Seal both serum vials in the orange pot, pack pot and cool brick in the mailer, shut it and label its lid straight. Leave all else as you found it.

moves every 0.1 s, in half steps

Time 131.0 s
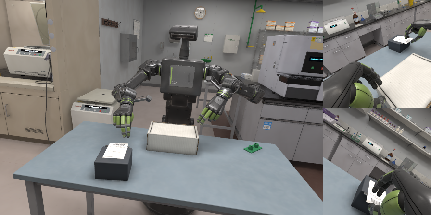C518 R470599442508587450496451413022t515528625i523565625m506565625r490540566l479539560e442586557 L555589471457590509539509592021t515471624i523434625m506435625r490459565l478461559e641567538

R471516493477500512500 L534496487498506517500
R477512494482500509500 L517498493i500500499
R482508496488500507500 Li500500499m500499500
R492502498493500504500
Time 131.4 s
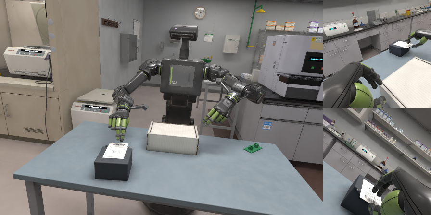C518 R465602440501579439501439421022t515528625i523565625m506565625r490540566l479539560e441590560 L560589469451586510540513591024t515473624i524434625m506434625r490459565l478461559e644568540

L497498504
hold
hold
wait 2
R500498504
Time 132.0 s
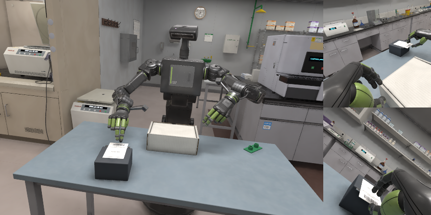C518 R465602440501579438501438421022t515528625i523565625m506565625r490540566l479539560e442590561 L559589469451587510540512591024t515473624i524434625m506433625r490459565l478461559e644568540

R498496505 L497498504
R497496504
hold
hold
hold
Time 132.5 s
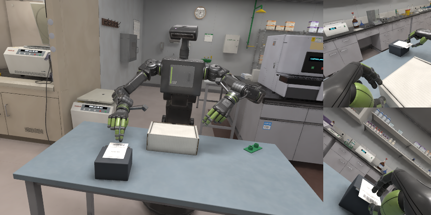C518 R465602440501579439501439421022t515528625i523565625m506565625r490540566l479539560e441590561 L559589469451587510540512591024t515473624i524434625m506433625r490459565l478461559e644568540

R500510496
R498520488
R498518483
R500506482
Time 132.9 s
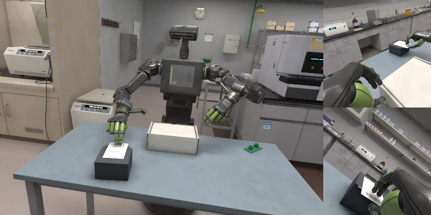C518 R464606437501579439501439421022t515528625i523565625m506565625r490540566l479539560e444590559 L559589469451587510540512591024t515473624i524434625m506433625r490459565l478461559e644568540

R501500481
R500496482t500505500i500496500m500495500
R501498493
Rt500505500i500496500m500495500
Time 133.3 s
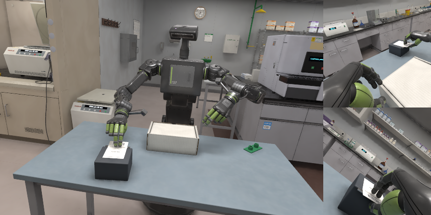C518 R464606434501579438501438421015t515532625i523562625m506562625r490540566l479539560e446589556 L559589469451587510540512591024t515473624i524434625m506433625r490459565l478461559e644568540

R499500507t500505500i500496500m500495500
R498498508t500505500i500496500m500495500
R499500507t500505500i500496501m500499500
R499502507t500505500i500496501
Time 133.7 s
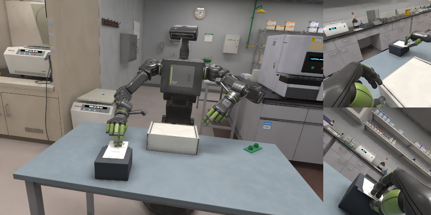C518 R464606435501579438501438421008t515537625i524559626m507560627r490540566l479539560e445589557 L559589469451587510540512591024t515473624i524434625m506433625r490459565l478461559e644568540

R499502507t500506500i500500499
Rt500503498i500496498m500496498
Rt500506497i499493497m500493497r500500498l500500498
Rt500505497i499492498m499492497r500500497
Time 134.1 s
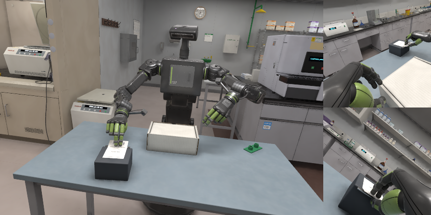C518 R464606435501578438501438422003t516541623i524559626m507560626r490540565l479539559e445590557 L559589469451587510540512591024t515473624i524434625m506433625r490459565l478461559e644568540

Rr500500497l500500497
R500502504t500503499r500500497
R500494504497500499500r500500497l501500498
R499482507496500500500r500500497l501501498
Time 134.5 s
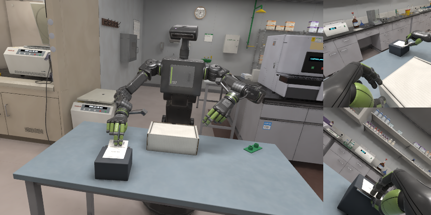C518 R464605435501578437501437422000t515542623i524557626m506558626r490540562l479539556e445590557 L559589469451587510540512591024t515473624i524434625m506433625r490459565l478461559e644568540

R499470507493500499500r500500497l500501498
R499462507491500500500m500497499l500500498e491494500
R500460504491500500500t500503499i499498499r500501498l500500498
R499456503493500499500l500501498
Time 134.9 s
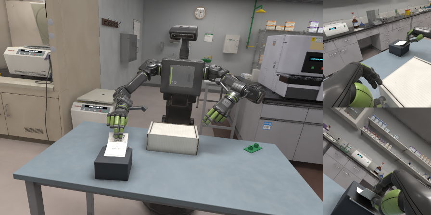C518 R464597435500574432501432426000t515542623i523554625m506555625r491541558l479540553e444589558 L559589469451587510540512591024t515473624i524434625m506433625r490459565l478461559e644568540

R500456504495500498500i500499500
R501452511493500499500r499501499
R499446516
R500442521496500500500 L499498503
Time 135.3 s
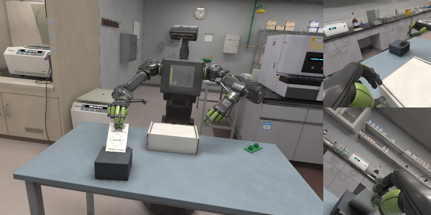C518 R464586437501571430501430429000t515542623i524555625m506555625r490542557l478541552e441588559 L559589469451587510540512591024t515473624i524434625m506433625r490459565l478461559e644568540

R499442523496500500500i499498499r500501500
R503448523496500500500
R512456527496500500500
R526464532493500499500
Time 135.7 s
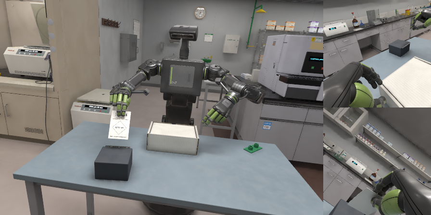C518 R466577442501569427501427431000t515542623i523554625m506555625r490542558l478541552e438586560 L559589469451587510540512591024t515473624i524434625m506433625r490459565l478461559e644568540

R546480539493502499500
R561492547494502501500
R567498550494504501500
R570498551493504499500e532538508
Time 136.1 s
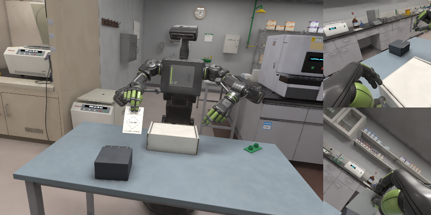C518 R478574451499565424500424435000t515542623i523554625m506555625r490542558l478541552e443594562 L559589469451587510540512591024t515473624i524434625m506433625r490459565l478461559e644568540

R569500549493504499500
R571500548493502499500t500503499
R572502550493502499500
R570502551494504501500
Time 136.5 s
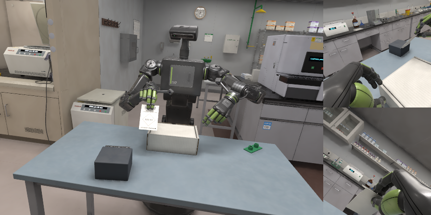C518 R496575462497560420498420440000t515542623i523554625m506555625r490542558l478541552e452602564 L559589469451587510540512591024t515473624i524434625m506433625r490459565l478461559e644568540

R569500549494504501500
R569500549493502499500e548526504
R570502551493502499500m500498499
R567502550494504501500i500499500
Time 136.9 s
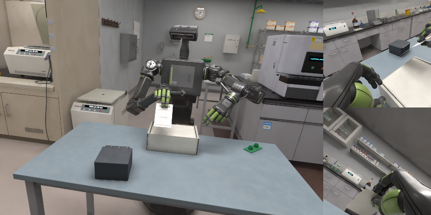C518 R512575472495556417497417444000t515542623i523554625m506555625r490542558l478541552e463609566 L559589469451587510540512591024t515473624i524434625m506433625r490459565l478461559e643568540

R566498547494504501500e537508496
R558500542495502498500e523500492
R536510529t499503499i500498499m500499499e516506501
R516522514498500501500e508510511
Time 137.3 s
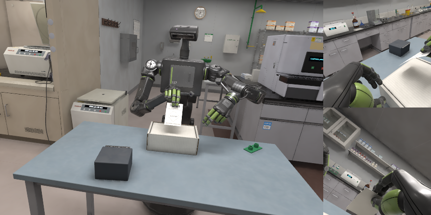C518 R522577479494553416496415447000t515542623i524554625m506555624r490542558l478541552e469611566 L559589469451587510540512591024t515473624i524434625m506433625r490459565l478461559e643568540

R503514505
R498504501500500500500
hold
hold
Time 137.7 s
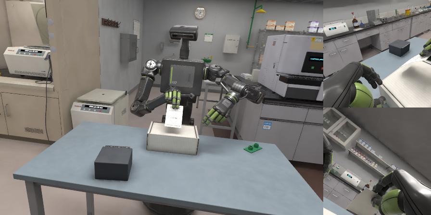C518 R523578479494553415496415447000t515542623i524554625m506555624r490542558l478541552e469612567 L559589469451587510540512591024t515473624i524434625m506433625r490459565l478461559e643568540

hold
R497496504
R498506501499500498500
R498522496500498496500t500503499
R499532494500498496500
